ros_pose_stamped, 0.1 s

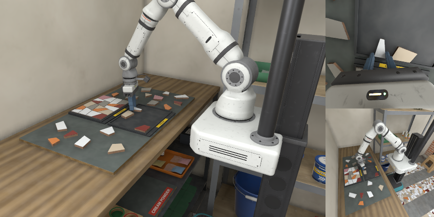R 564 -51 37, -9 -3 -100, -30 95 0, 32. Base. Camera -115 985 573, 41 -82 -40, -89 -46 4
pose: {position: {x: 0.5638, y: -0.0514, z: 0.0366}, orientation: {x: 0.151, y: -0.988, z: 0.007, w: 0.045}}
gripper: {position: 0.0315}
base: {forward: 0.0000, left: 0.0000, turn_left: 0.000}

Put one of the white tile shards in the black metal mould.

pose: {position: {x: 0.5641, y: -0.0514, z: 0.0373}, orientation: {x: 0.150, y: -0.988, z: 0.007, w: 0.045}}
gripper: {position: 0.0465}
base: {forward: 0.0001, left: 0.0000, turn_left: 0.000}
